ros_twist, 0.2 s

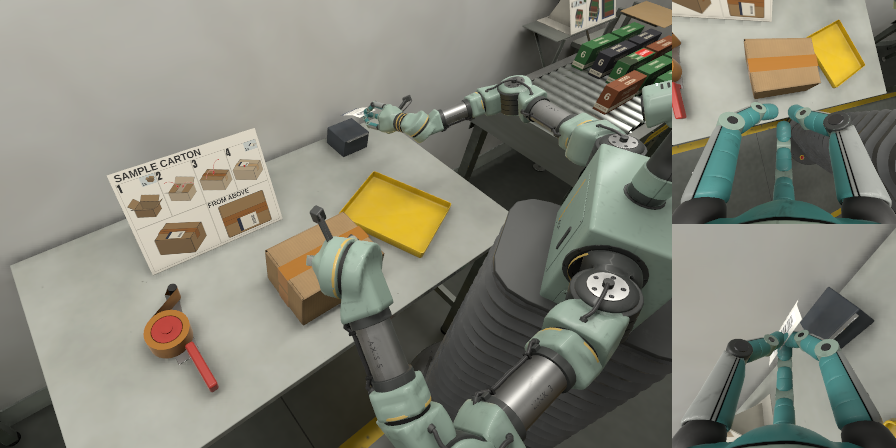R 726 -425 210, 87 -37 -32, -30 11 -95, 0, tips 0 -7 146, 6 4 146, -4 4 146. L 478 311 387, 33 -54 -77, -16 -84 52, 14, tips 0 14 147, 14 -8 147, -12 -7 147. Base. Camera 292 747 1015, 27 -61 -74, -89 -46 6

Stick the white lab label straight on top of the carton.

right_twist: {linear: {x: 0.034, y: 0.209, z: 0.078}, angular: {x: 0.00, y: 0.19, z: 0.54}}
right_gripper: {position: 0.029}
right_thumb: {thumb_x: 0.000, thumb_y: 0.000, thumb_z: 0.000}
right_index: {index_x: 0.000, index_y: 0.000, index_z: 0.000}
right_middle: {middle_x: 0.000, middle_y: 0.000, middle_z: 0.000}
left_twist: {linear: {x: 0.143, y: -0.098, z: -0.142}, angular: {x: -0.32, y: 0.43, z: -0.14}}
left_gripper: {position: 0.000}
left_thumb: {thumb_x: 0.000, thumb_y: -0.020, thumb_z: -0.015}
left_index: {index_x: -0.028, index_y: 0.019, index_z: -0.019}
left_middle: {middle_x: 0.027, middle_y: 0.020, middle_z: -0.019}
cmd_vel: {linear: {x: 0.000, y: 0.000}, angular: {z: 0.00}}
